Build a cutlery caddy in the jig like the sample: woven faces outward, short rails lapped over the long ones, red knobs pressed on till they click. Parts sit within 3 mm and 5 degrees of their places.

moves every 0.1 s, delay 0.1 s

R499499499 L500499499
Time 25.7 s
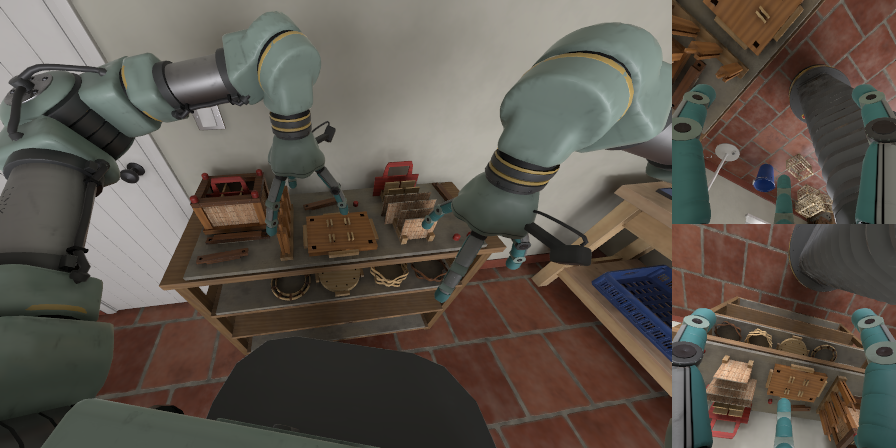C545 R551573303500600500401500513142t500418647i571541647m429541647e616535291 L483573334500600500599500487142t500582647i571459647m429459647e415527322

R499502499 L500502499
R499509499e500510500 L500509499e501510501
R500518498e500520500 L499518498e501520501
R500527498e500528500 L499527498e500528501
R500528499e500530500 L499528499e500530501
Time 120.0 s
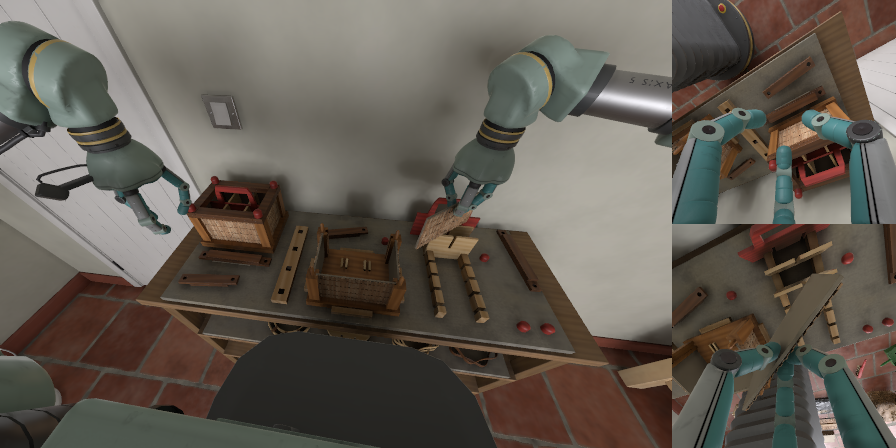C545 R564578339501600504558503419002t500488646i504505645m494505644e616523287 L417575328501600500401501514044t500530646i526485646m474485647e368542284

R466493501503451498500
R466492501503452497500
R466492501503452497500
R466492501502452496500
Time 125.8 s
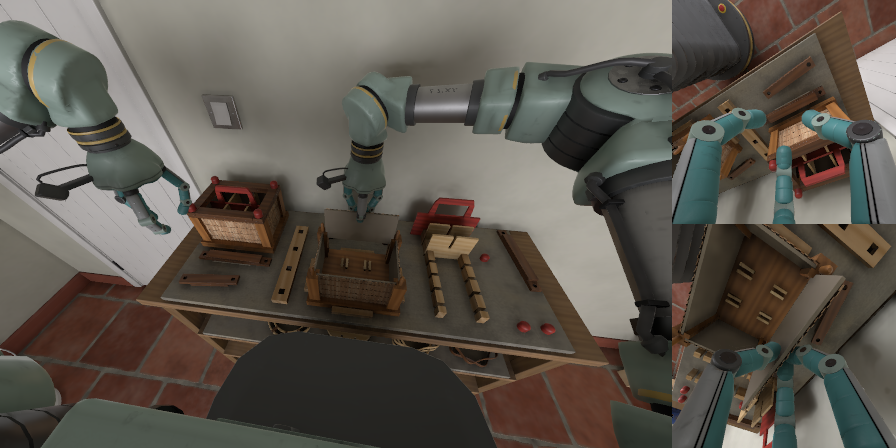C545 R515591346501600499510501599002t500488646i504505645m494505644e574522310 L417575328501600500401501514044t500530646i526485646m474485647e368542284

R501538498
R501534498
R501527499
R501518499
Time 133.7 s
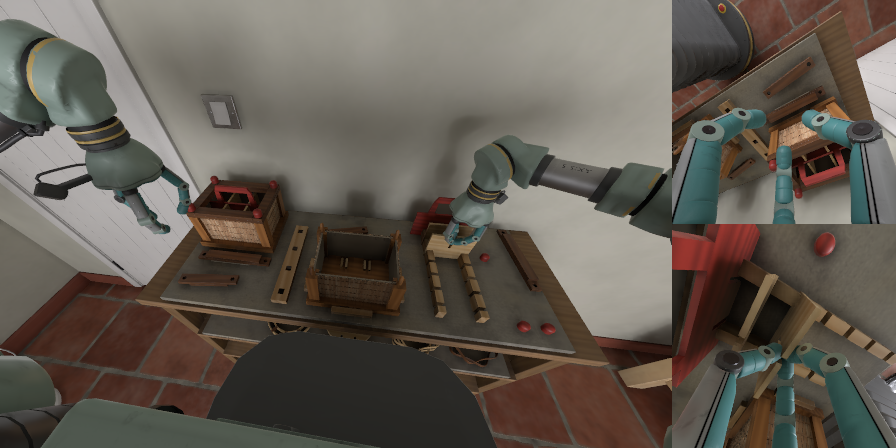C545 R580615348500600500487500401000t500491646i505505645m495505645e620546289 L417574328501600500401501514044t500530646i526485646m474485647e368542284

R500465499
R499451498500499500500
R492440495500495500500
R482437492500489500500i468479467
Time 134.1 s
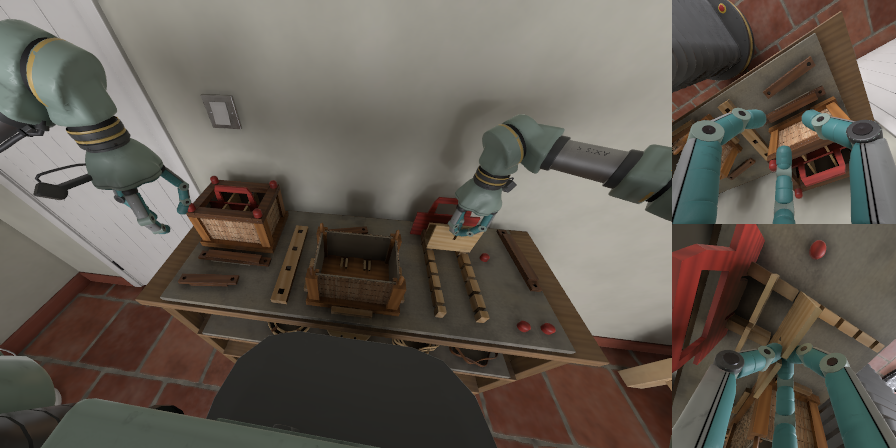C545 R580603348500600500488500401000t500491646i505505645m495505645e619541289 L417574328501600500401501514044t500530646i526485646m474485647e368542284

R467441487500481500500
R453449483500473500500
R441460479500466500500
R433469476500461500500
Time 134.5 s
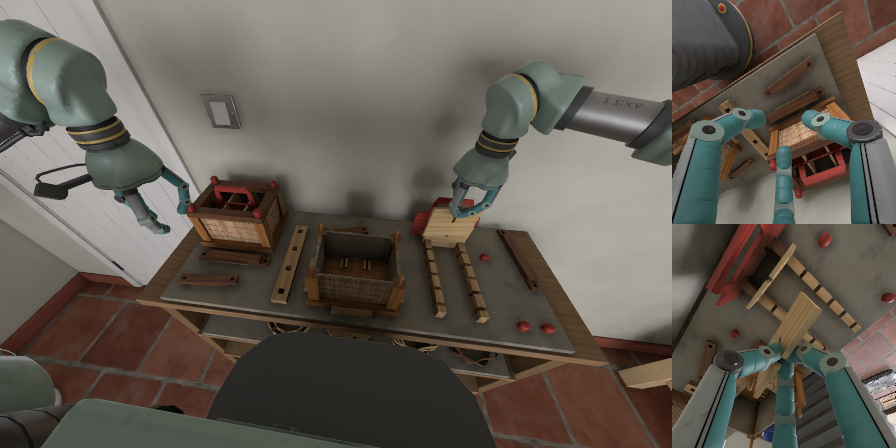C545 R568584344500600500511500401000t500491646i505505645m495505645e616528289 L417574328501600500401501514044t500530646i526485646m474485647e368542284

R428477474499458500500
R426481473500457500500
R427486473500457500500
R431489474500460501500
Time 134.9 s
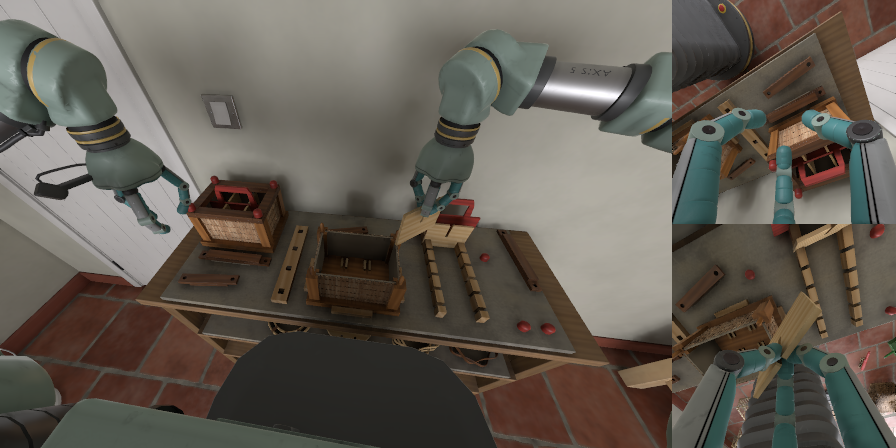C545 R544576335501600500557500418000t500491646i505505645m495505645e605521295 L417574328501600500401501514044t500530646i526485646m474485647e368542284

R441499478499465501500
R454510482499472501500
R471524488500482501500
R485534493500490500500
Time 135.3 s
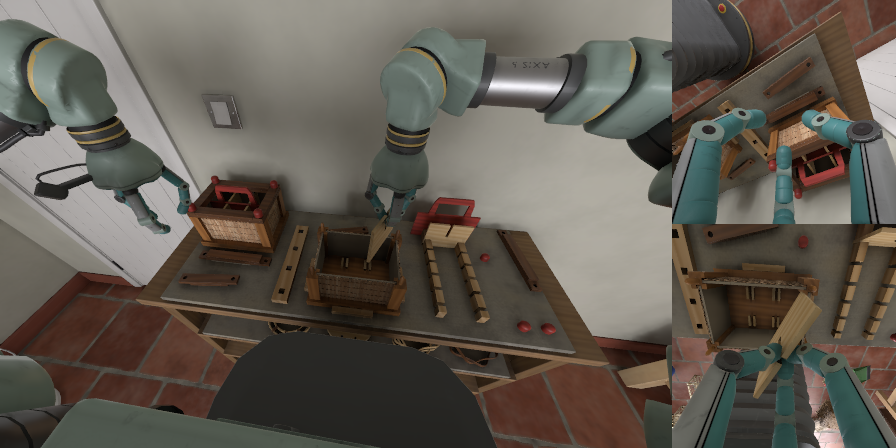C545 R525577329500600500585499447000t500491646i505505645m495505645e591518302 L417574328501600500401501514044t500530646i526485646m474485647e368542284

R494537497500493498500
R496537499499491496500
R493538500498485491500
R490541500497480488500
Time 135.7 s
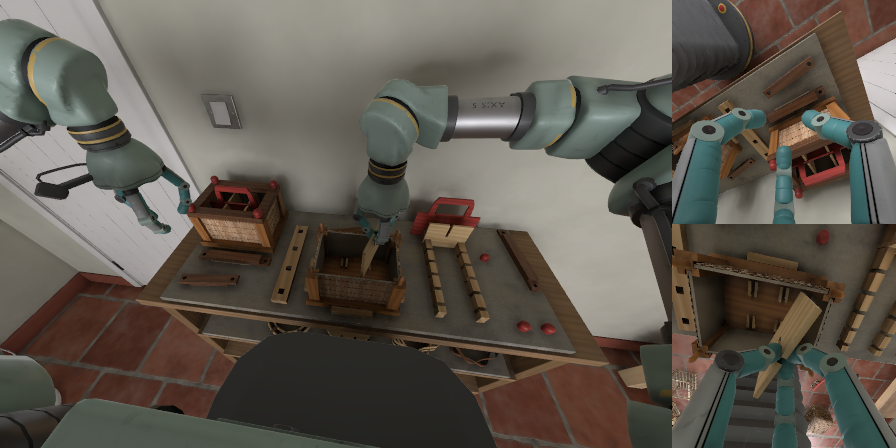C545 R521590328503600499590497456000t500491646i505505645m495505645e587524306 L417574328501600500401501514044t500530646i526485646m474485647e368542284

R489540501496477486500
R490535501496479487500
R494526500496484490500
R497517499497489493500
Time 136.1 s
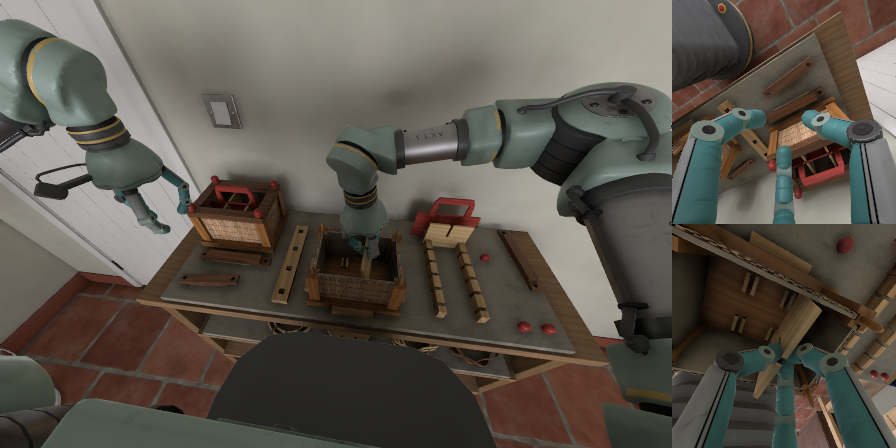C545 R518603328519598497596480480000t500491646i505505645m495505645e574528311 L417574328501600500401501514044t500530646i526485646m474485647e368542284

R500508499
R500503499
hold
hold
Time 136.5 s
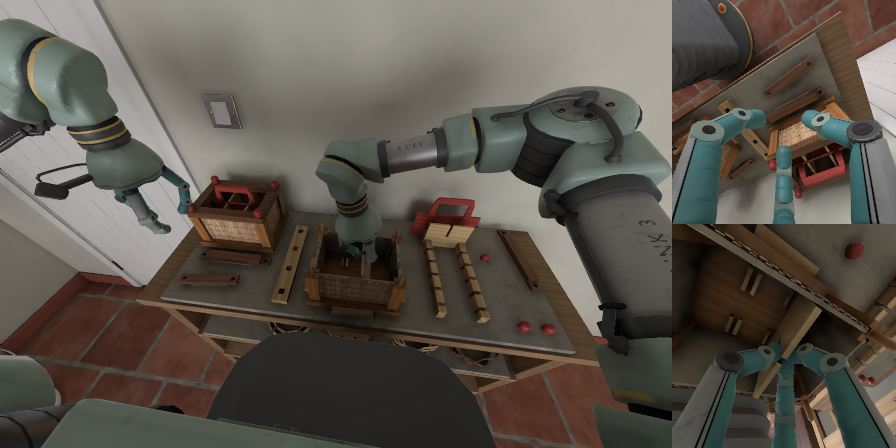C545 R517607328524597496596476488000t500491646i505505645m495505645e569529313 L417574327501600500401501514044t500530646i526485646m474485647e368542284

hold
R500499498501499500500
R500500497502498500500
R500502497
R500503498
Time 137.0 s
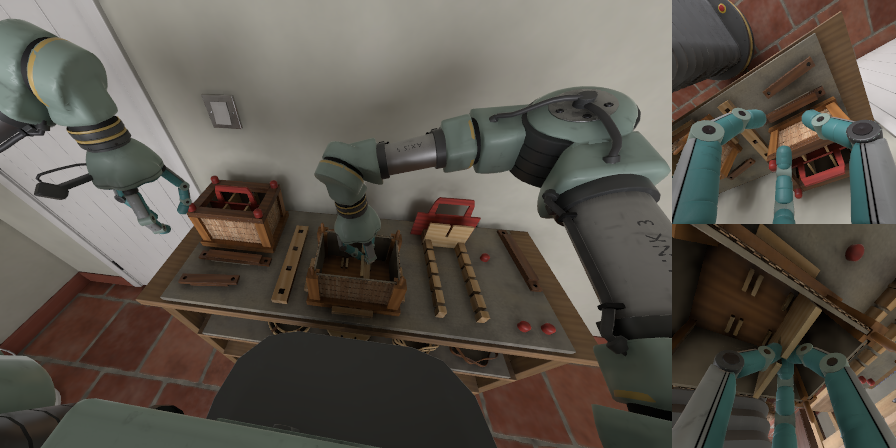C545 R517607328524597498596476488000t500491646i505505645m495505645e568529313 L417574328501600500401501514044t500530646i526485646m474485647e368542284

R500504498
R500504499
R499502499
R497501499
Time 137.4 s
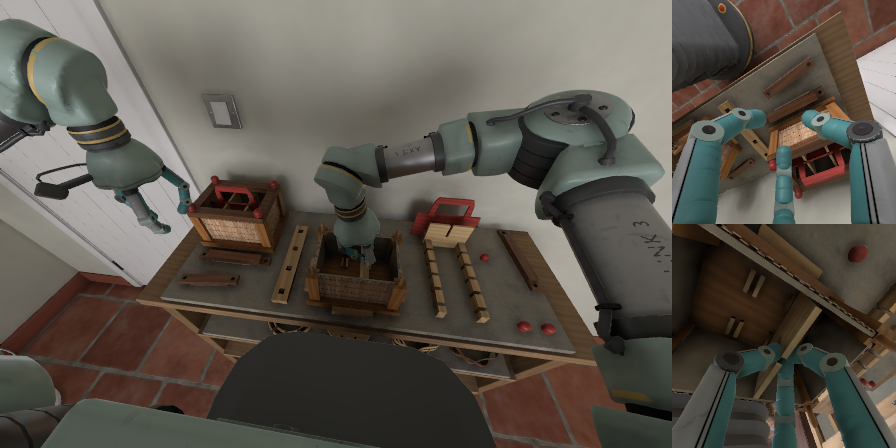C545 R517609328524597499596476489000t500491646i505505645m495505645e568530313 L417574328501600500401501514044t500530646i526485646m474485647e368542284

R496500499
R496500499
R499500499501500503500
R504500499501500506500
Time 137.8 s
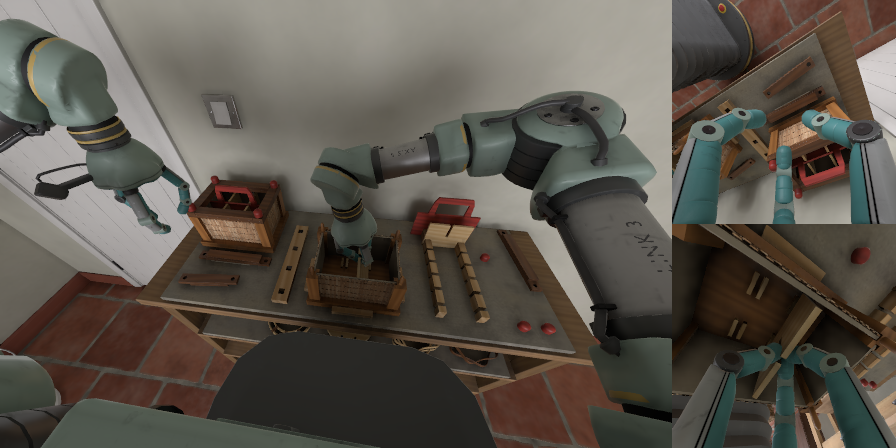C545 R515609328524597498596475489000t500491646i505505645m495505645e567530314 L417574328501600500401501514044t500530646i526485646m474485647e368542284

R510500498502500511500
R514501497502500514500e545516494
R516501497502500516500e548520492
R516502497502500515500
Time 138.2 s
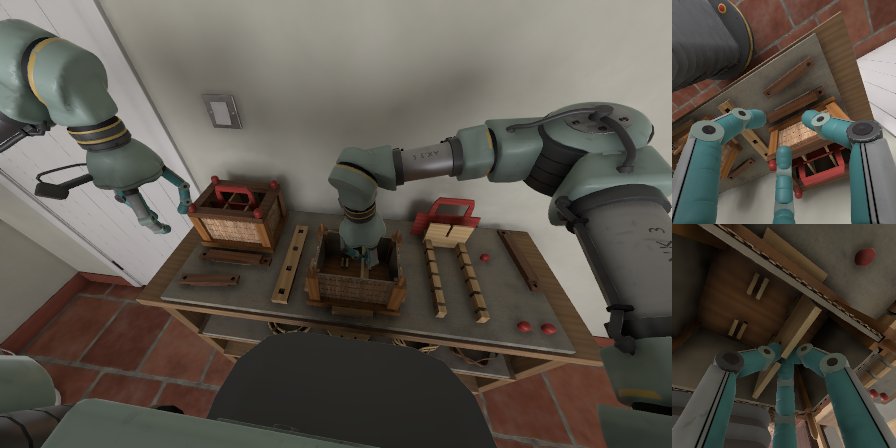C545 R518610328513599500599487489000t500491646i505505645m495505645e575533313 L417574328501600500401501514044t500530646i526485646m474485647e368542285

R512502497501500511500
R508501497
hold
hold
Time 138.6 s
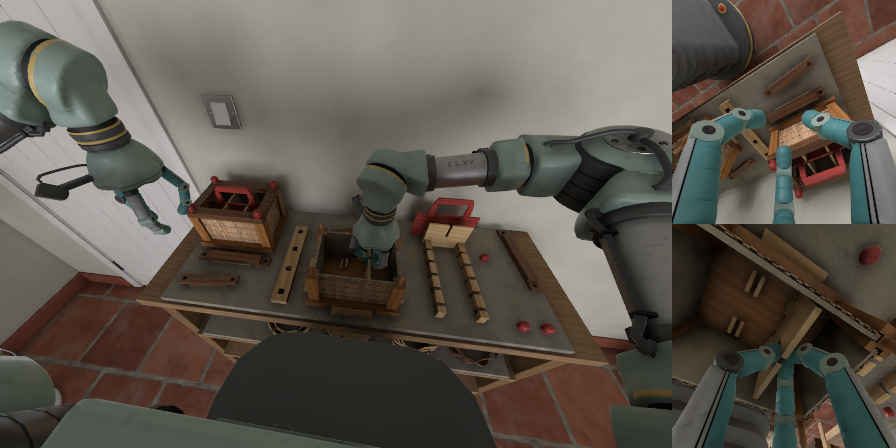C545 R521610328501600502599499488000t500491646i505505645m495505645e587538310 L417574328501600500401501514044t500530646i526485646m474485647e368542284

hold
hold
hold
Rt500516491i482488486m518489486
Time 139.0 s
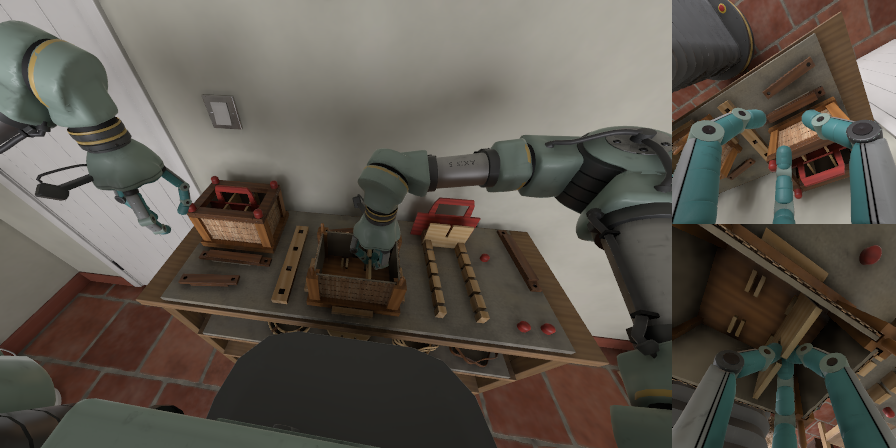C545 R521610328501600501599499488000t500491646i505505645m495505645e588538310 L417575328501600500401501514044t500530646i526485646m474485647e368542284

Rt500499500i499500500m501500500
Rt500498500i501501500m499501500
Rt500498500i502501500m498501500
Rt500497499i503501499m497501499
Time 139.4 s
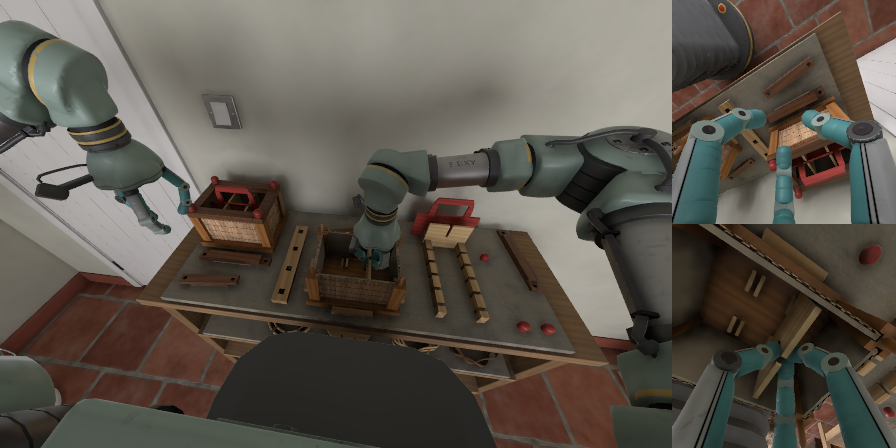C545 R521610328501600501599499488005t500488646i507506646m493506646e588538310 L417575328501600500401501514044t500530646i526485646m474485647e368542284

R501500499t500493500i508503500m493503500
Rt500488500i511505501m489505501
Rt500491500i510504501
Rt500496500i507503501m493503501
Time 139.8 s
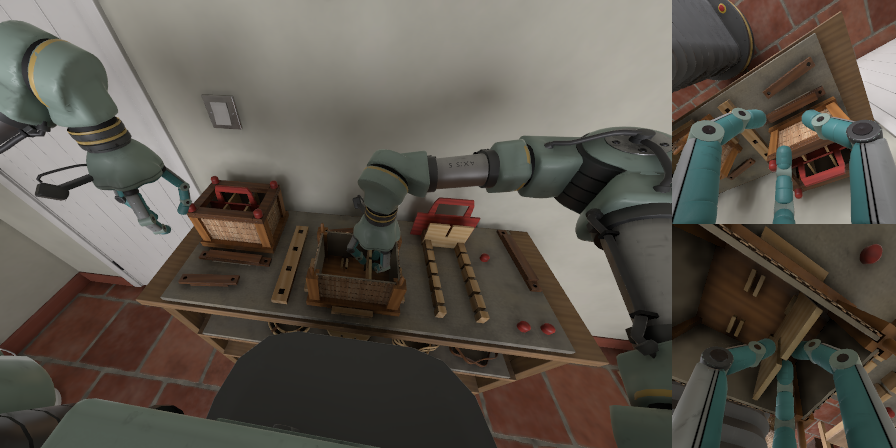C545 R521611328501600501599499488021t500479646i514510646m486510646e588538310 L417575328501600500401501514044t500530646i526485646m474485647e368542284

hold
hold
Rm499500500
hold
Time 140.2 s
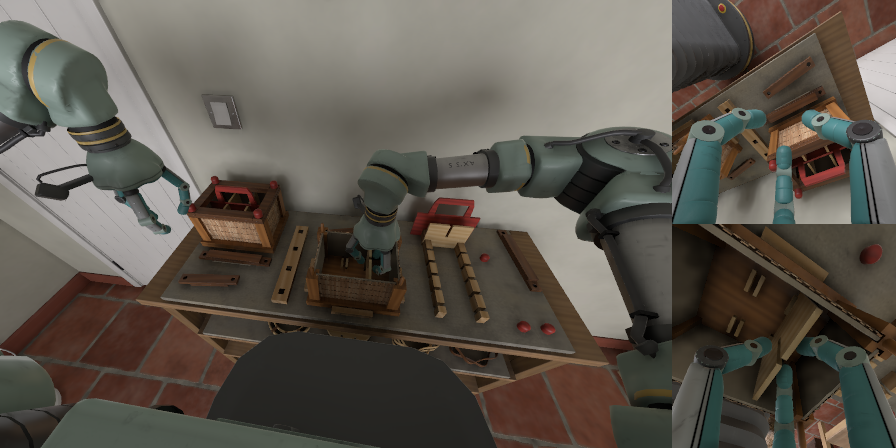C545 R521611328501600501599499488029t500477646i519512646m481512646e588538310 L417575328501600500401501514044t500530646i526485646m474485647e368542284

hold
R501492499t500504500i496497500m504498500
R501483499
R503470500501503501500t500504500
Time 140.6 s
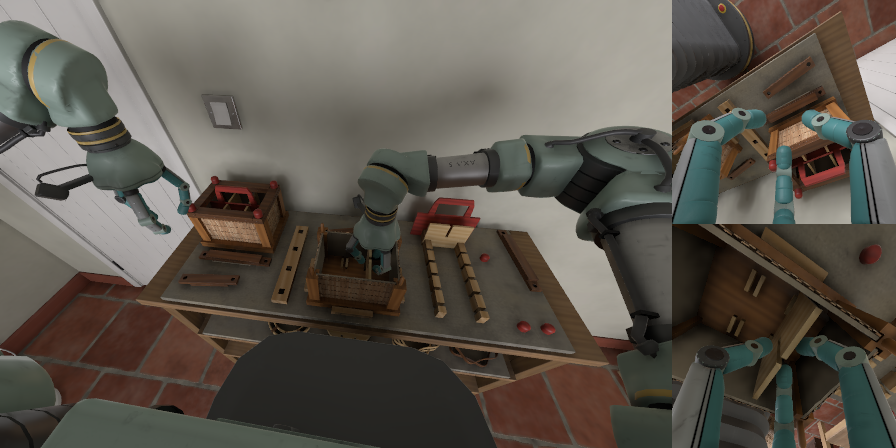C545 R521610328501600501599499489026t500479646i518511646m482511646e588538310 L417575328501600500401501514044t500530646i526485646m474485647e368542284

R507462501500508501500t500503499i496498498m504497498
R516462506500519501500t500509496i489494494m511493494
R526468512500530500500t500501500i497498499m503498499
R534479516500540500500t500505498i493496497m506496497
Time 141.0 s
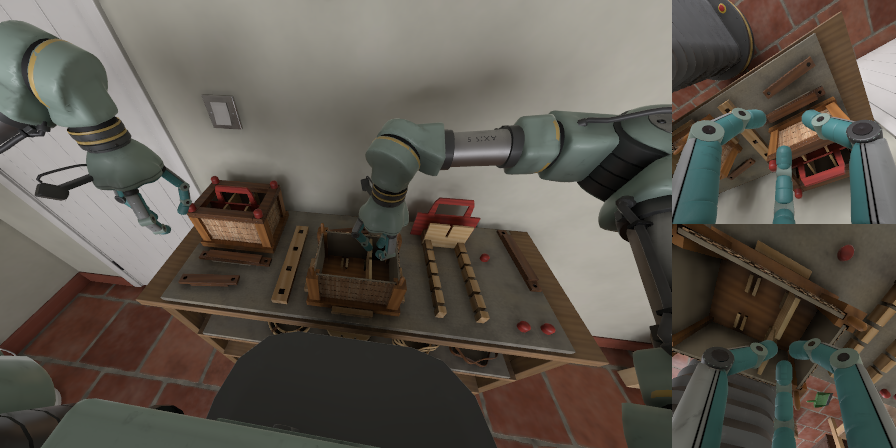C545 R524598329500600502597500476010t500486644i510506643m489506643e590532307 L417575328501600500401501514044t500530646i526485646m474485647e368542284

R538488519500545501500t500507497i491495495m509495495
R539494519500547501500t500497502i506503503m494503503
R539496519500548501500
R538496519500548500500
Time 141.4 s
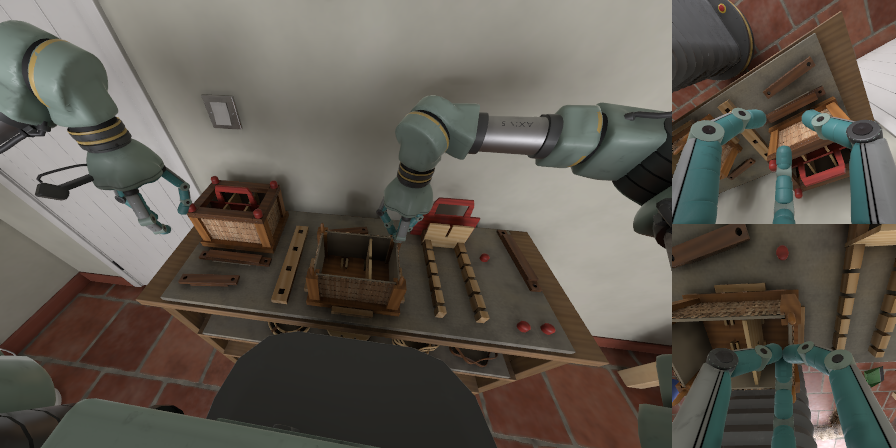C545 R536594336500600501572501431006t500487644i509505643m491505643e598530303 L417575328501600500401501514044t500530646i526485646m474485647e368542284

R538496519500547500500m496503502
R539497519500547500500
R539497519500547500500
R539497519500548500500
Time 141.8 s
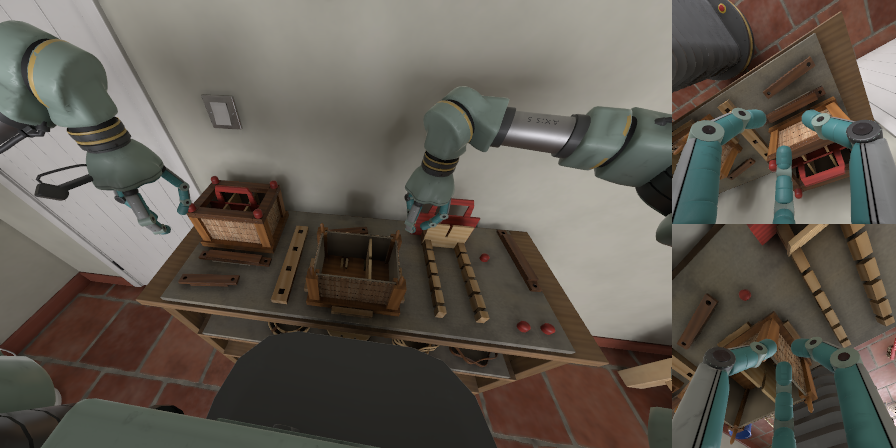C545 R549593343500600501524501403020t500482647i515509646m485509647e605532300 L417575328501600500401501514044t500530646i526485646m474485647e368542284

R539497519500548500500
R539497519500548500500
R539497519500547500500
R539497519500547500500
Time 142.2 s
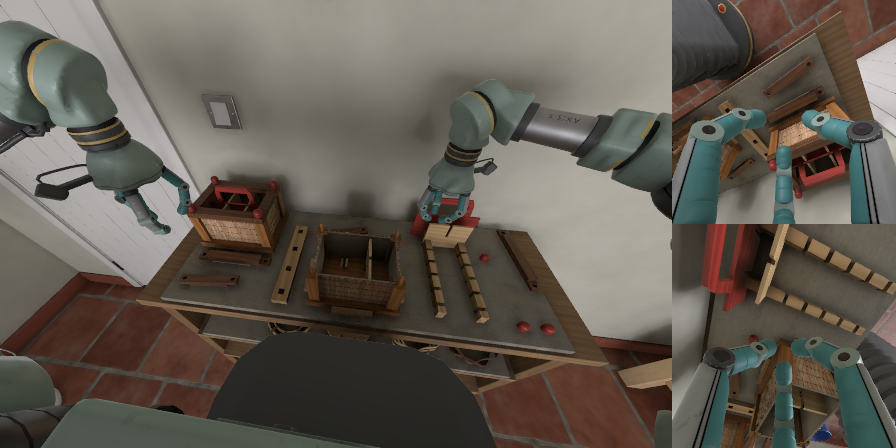C545 R562593350500600500468500405020t500482647i516509647m485509647e609534297 L417575328501600500401501514044t500530646i526485646m474485647e368542284

R539499519500547500500
R538506519500547500500
R536514518500544500500
R529527514500535500500
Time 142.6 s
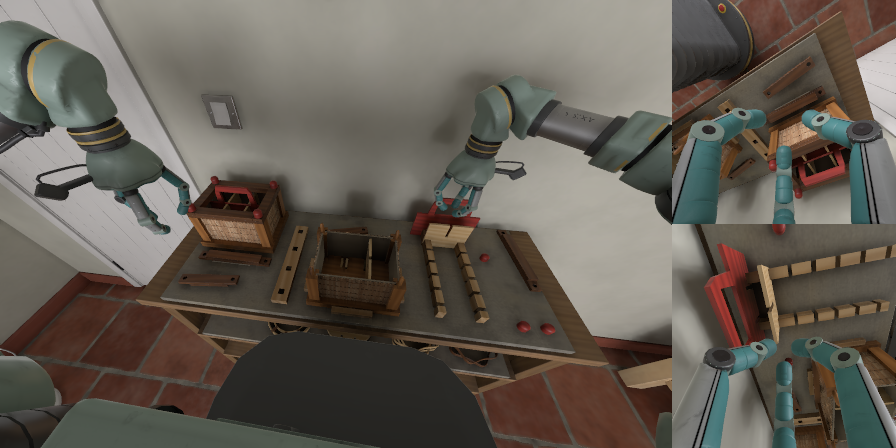C545 R575594357500600500423500437020t500482647i516509647m485509647e611536296 L417575328501600500401501514044t500530646i526485646m474485647e368542284

R520538509501524500500
R511545504501513499500
R505545501
R501535499
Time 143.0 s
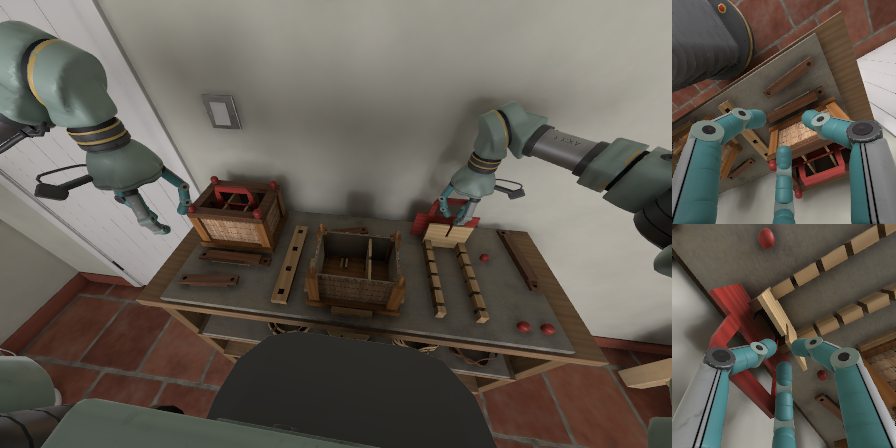C545 R582606360500600500408500461020t500482647i516509647m485509647e612544296 L417575328501600500401501514044t500530646i526485646m474485647e368542284

R500524498
R500512498
hold
hold
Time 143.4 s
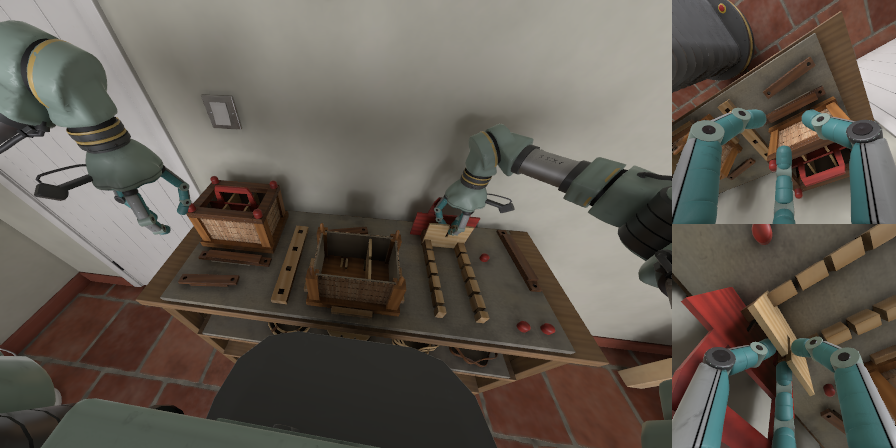C545 R582615360501600500408501461020t500482647i516509647m485509647e612550296 L417575327501600500401501514044t500530646i526485646m474485647e368542284

hold
Rt500504500i496498500m504498500
Rt500505500
Rt500505500i495498500m504497500
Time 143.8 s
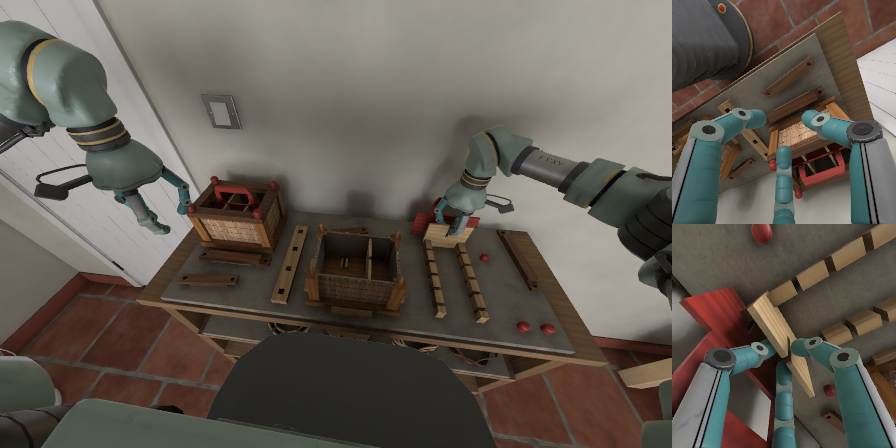C545 R582615360501600500408501461017t500484647i514508647m486508647e612550296 L417574328501600500401501514044t500530646i526485646m474485647e368542284

Rt500505500i495498500m505497500
Rt500505500i495498500
Rt500501500i500499500m505497500
Rm506497499
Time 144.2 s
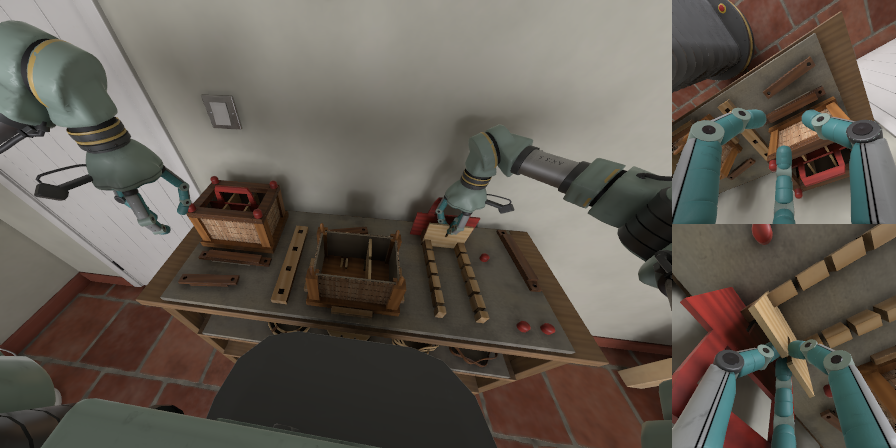C545 R582615360501600500408501461008t500489647i511507648m490505647e612550296 L417575328501600500401501514044t500530646i526485646m474485647e368542284

Rm506497499
Rt500507497i490494495m508496495
Rt500519489i475486483m522488483
Rt500529481i464480469m532483469
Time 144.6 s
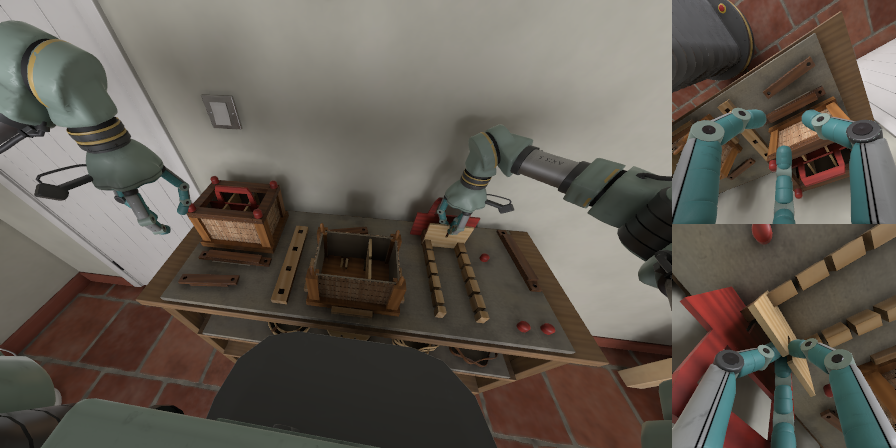C545 R582615360501600500408501461004t500490646i512506647m494502646e612550296 L417575328501600500401501514044t500530646i526485646m474485647e368542284

Rt500529479i462479464m534482465
Rt500528479
Rm533482466
Ri464479465
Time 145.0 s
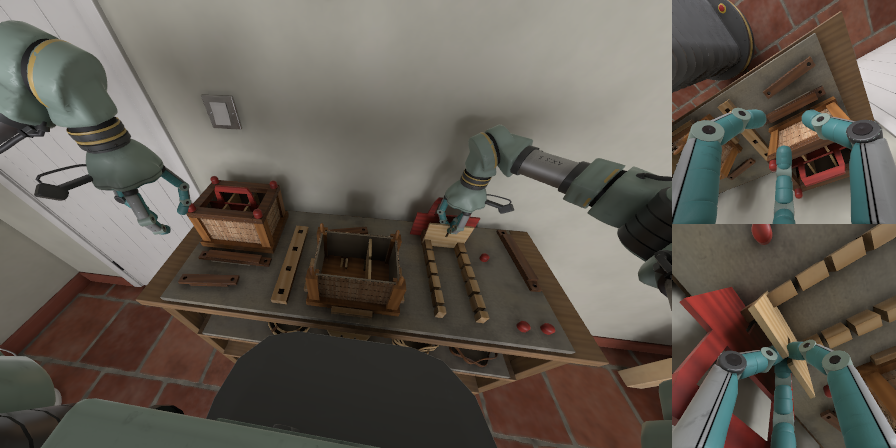C545 R582615360501600500408500461000t500493645i509505646m495502645e612550296 L417574328501600500401501514044t500530646i526485646m474485647e368542284

hold
hold
R500491499
R500482499
R500465499
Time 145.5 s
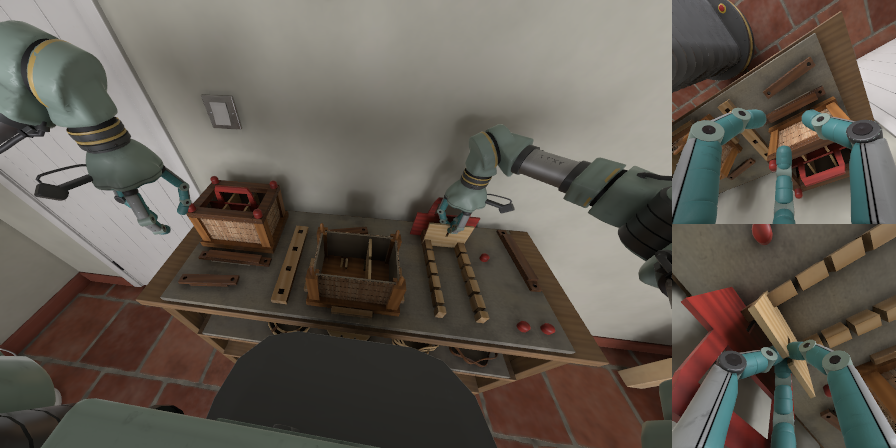C545 R582614360501600500408500461000t500494645i509505646m495502645e612550296 L417575327501600500401501514044t500530646i526485646m474485647e368542284

R500452498
R498440498
R494436496500498500500
R483438492500492500500
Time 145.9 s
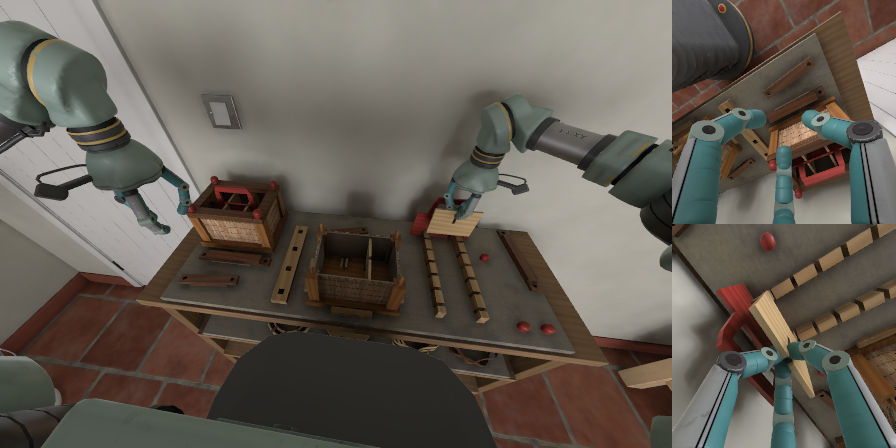C545 R582598360501600500408501461000t500494645i509505646m495502645e612542296 L417574327501600500401501514044t500530646i526485646m474485647e368542284

R470442487500486500500
R454453481500480500500
R443463477499475500500
R433476473499471500500
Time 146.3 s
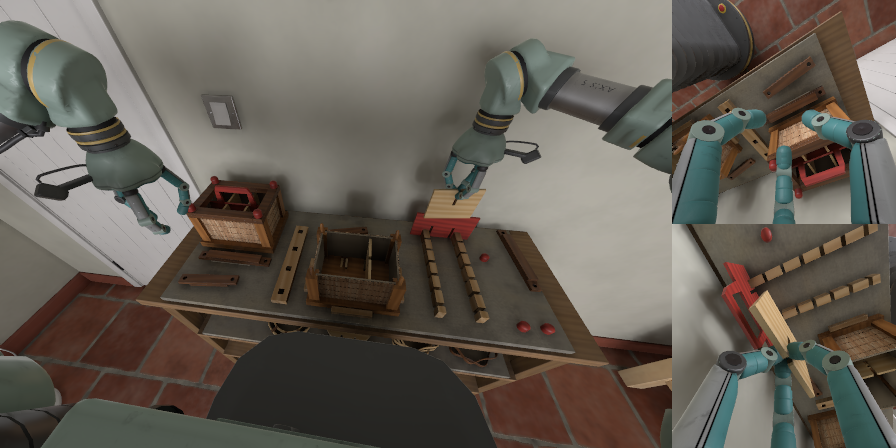C545 R571580356500600501416501446000t500494645i509505646m495502645e609529296 L417574328501600500401501514044t500530646i526485646m474485647e368542284

R429483471499469501500
R426490470500468501500
R425493470500467501500
R425495470500466501500
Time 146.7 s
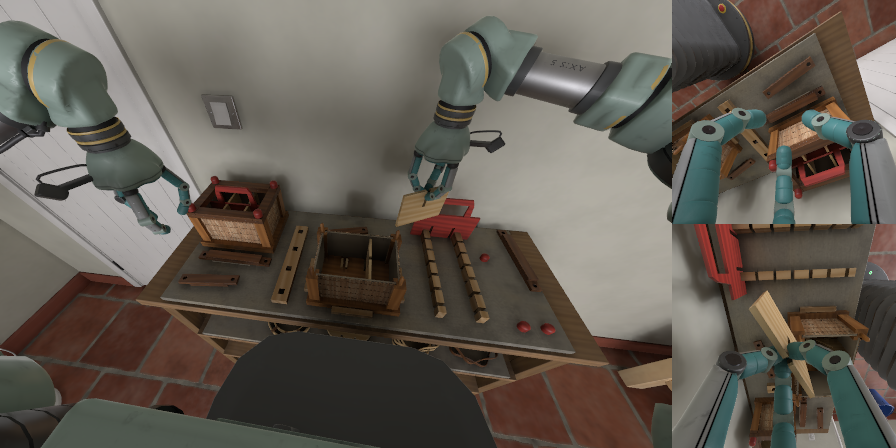C545 R546574347500600500440500420000t500494645i509505646m495502645e600524300 L417575328501600500401501514044t500530646i526485646m474485647e368542284

R425496469500466500500e454498521
R426497470500467500500
R429500471500469501500
R439508475499473501500
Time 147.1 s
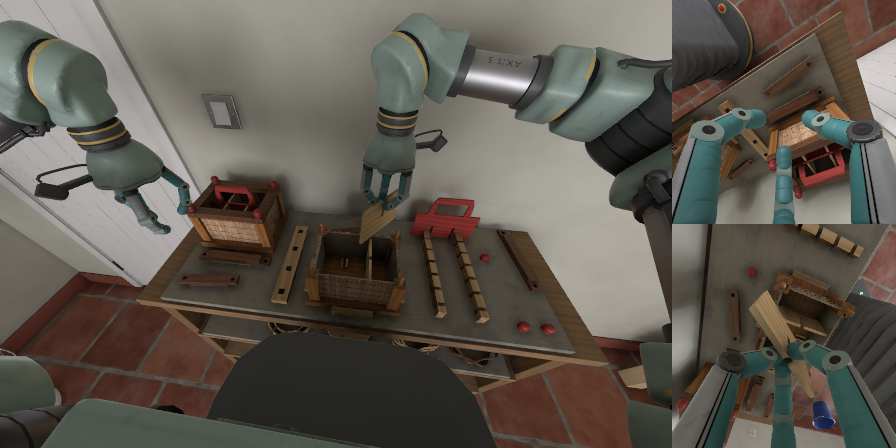C545 R521573337501600500476500403000t500494645i509505646m495502645e586522306 L417575328501600500401501514044t500530646i526485646m474485647e368542284

R452517479500479501500
R471529486500486501500
R485536492500492500500
R494539497499493498500
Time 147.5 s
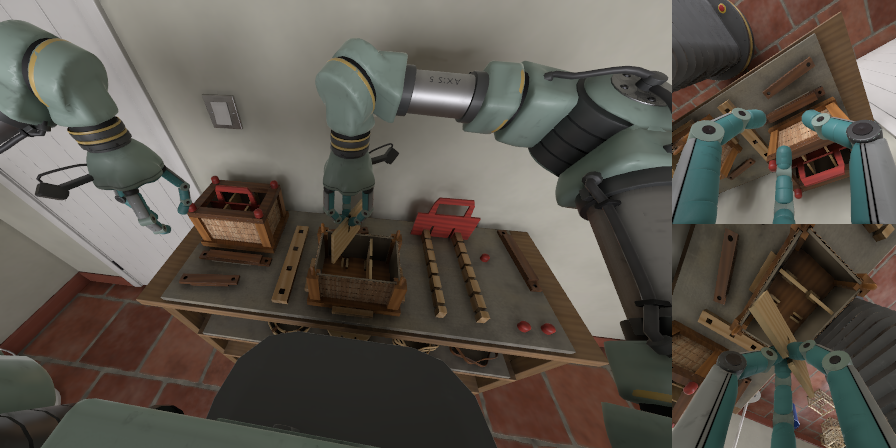C545 R505580331500600500500500400000t500494645i509505646m495502645e573524311 L417575328501600500401501514044t500530646i526485646m474485647e369542285

R496538499499491495500
R493539499498485491500
R490540499497479487500
R489539499496477486500
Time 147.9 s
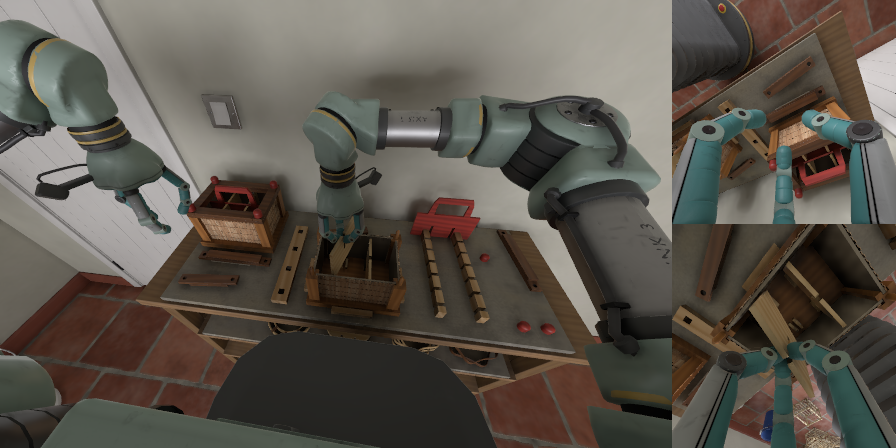C545 R502594330507600499513498401000t500494645i509505646m495502645e568531313 L417574328501600500401501514044t500530646i526485646m474485647e368542284

R491535499496479487500
R494526499496485491500
R497517499497490494500
R499508499
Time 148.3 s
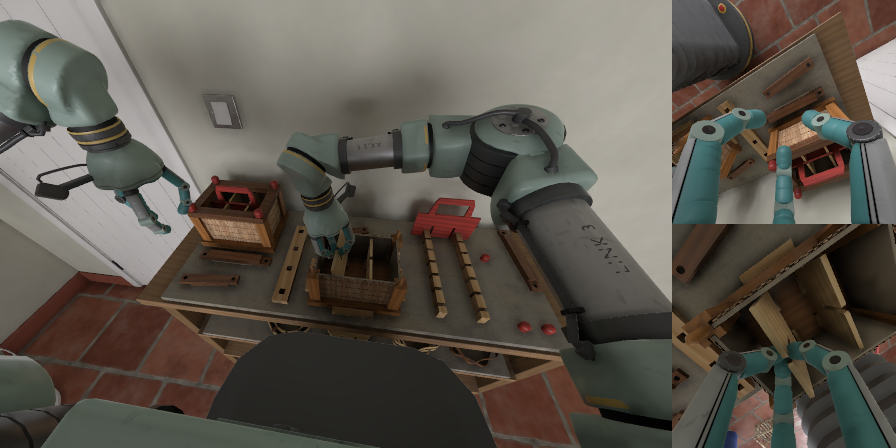C545 R500606331522597497534489407000t500494645i509505646m495502645e555534315 L417575328501600500401501514044t500530646i526485646m474485647e369542284

R500502499500497499500
hold
hold
hold
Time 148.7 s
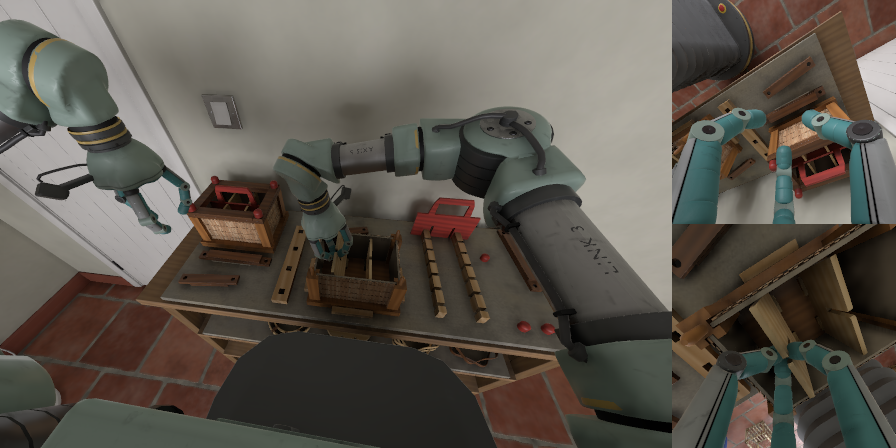C545 R499607331524597497538488408000t500494645i509505646m495502645e552535315 L417574327501600500401501514044t500530646i526485646m474485647e368542285

R501499498501499499500
R500500498501499498500
R500501498501499498500
R500502499
R501503499
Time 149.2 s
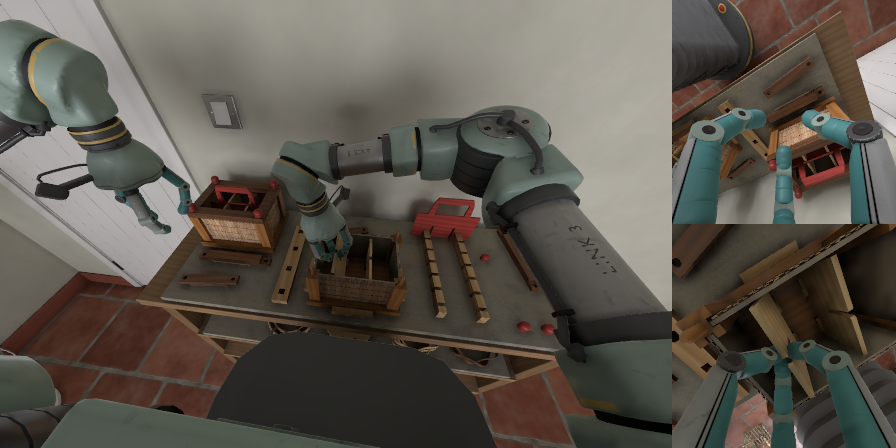C545 R499608331525597498538488408000t500494645i509505646m495502645e551535315 L417574328501600500401501514044t500530646i526485646m474485647e368542284

R501504499
R499502499
R497501499
R495500499
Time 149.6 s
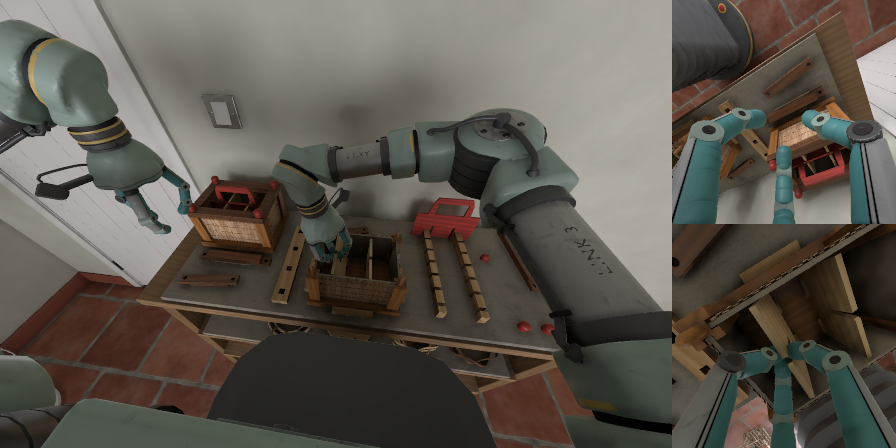C545 R499609331526597498538488408000t500494645i509505646m495502645e551535315 L417574328501600500401501514044t500530646i526485646m474485647e368542284

R496499499
R499499499501500503500
R504499498501500506500
R510499498502500511500
